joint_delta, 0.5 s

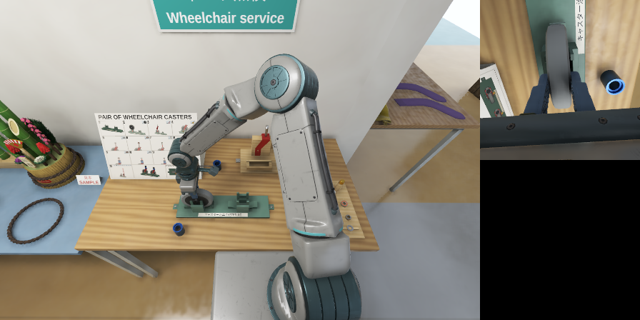R joints -7 48 48 114 -53 43 -3, 397 319 119, 0 0 -100, -100 0 0, 26. Torso joints 601. Base. Head 0 51. Camera 0 151 799, 63 0 -78, 0 -100 0

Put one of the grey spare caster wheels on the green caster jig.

R499502498499499499501524 B500500500
